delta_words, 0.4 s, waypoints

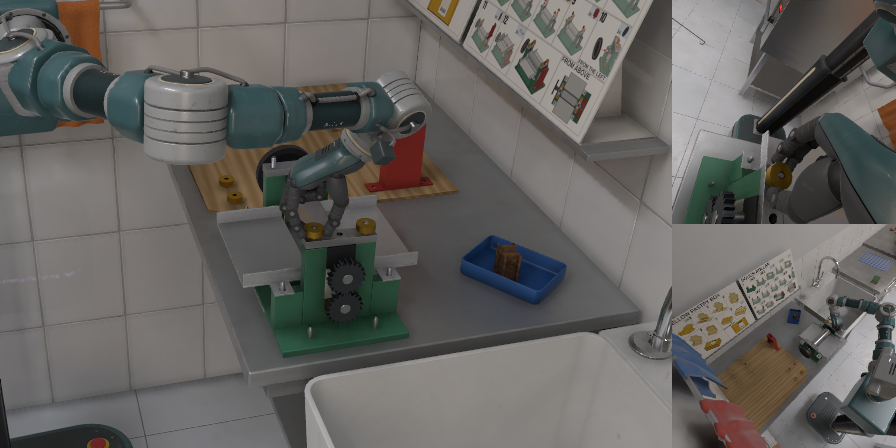R 7 710 1184, 0 100 -1, -100 0 4, 21, tips 13 27 124, 24 63 126, 6 63 125, -10 40 60, -21 40 55. Base. Camera 1739, 3 51 86, 100 -6 0

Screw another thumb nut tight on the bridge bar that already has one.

R right 0 cw 54 close 15t505528490i498485495m500487494r500501497l500501497 B500500500
